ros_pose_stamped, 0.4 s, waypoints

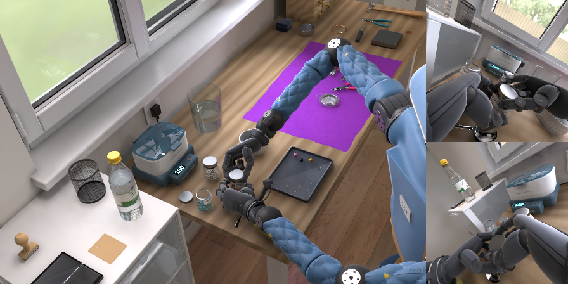R 555 -339 811, 28 85 -44, 93 -36 -10, 15, tips 19 26 123, 26 69 124, 6 45 61, -14 43 57. L 558 -339 778, -29 -85 -44, -95 32 -1, 43, tips 18 -16 123, 26 -75 125, 6 -75 124, -14 -43 57. Camera 735 634 1847, -9 -74 -66, -97 21 -10
right_pose: {position: {x: 0.5552, y: -0.3388, z: 0.8108}, orientation: {x: -0.716, y: -0.457, z: -0.409, w: 0.333}}
right_gripper: {position: 0.0151}
right_thumb: {thumb_x: 0.0186, thumb_y: 0.0256, thumb_z: 0.1231}
right_index: {index_x: 0.0256, index_y: 0.0695, index_z: 0.1240}
right_middle: {middle_x: 0.0056, middle_y: 0.0451, middle_z: 0.0607}
right_ring: {ring_x: -0.0136, ring_y: 0.0431, ring_z: 0.0567}
left_pose: {position: {x: 0.5583, y: -0.3393, z: 0.7775}, orientation: {x: 0.492, y: -0.690, z: 0.311, w: 0.430}}
left_gripper: {position: 0.0430}
left_thumb: {thumb_x: 0.0178, thumb_y: -0.0160, thumb_z: 0.1234}
left_index: {index_x: 0.0261, index_y: -0.0755, index_z: 0.1246}
left_middle: {middle_x: 0.0056, middle_y: -0.0754, middle_z: 0.1238}
left_ring: {ring_x: -0.0136, ring_y: -0.0430, ring_z: 0.0566}

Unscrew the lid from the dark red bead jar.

right_pose: {position: {x: 0.5539, y: -0.3371, z: 0.8128}, orientation: {x: -0.700, y: -0.477, z: -0.402, w: 0.347}}
right_gripper: {position: 0.0006}
right_thumb: {thumb_x: 0.0243, thumb_y: 0.0744, thumb_z: 0.0951}
right_index: {index_x: 0.0215, index_y: 0.0220, index_z: 0.0949}
right_middle: {middle_x: 0.0056, middle_y: 0.0447, middle_z: 0.0632}
right_ring: {ring_x: -0.0136, ring_y: 0.0424, ring_z: 0.0577}
left_pose: {position: {x: 0.5543, y: -0.3380, z: 0.7759}, orientation: {x: 0.486, y: -0.696, z: 0.307, w: 0.431}}
left_gripper: {position: 0.0285}
left_thumb: {thumb_x: 0.0227, thumb_y: -0.0718, thumb_z: 0.0964}
left_index: {index_x: 0.0251, index_y: -0.0474, index_z: 0.1156}
left_middle: {middle_x: 0.0046, middle_y: -0.0499, middle_z: 0.1149}
left_ring: {ring_x: -0.0135, ring_y: -0.0431, ring_z: 0.0566}
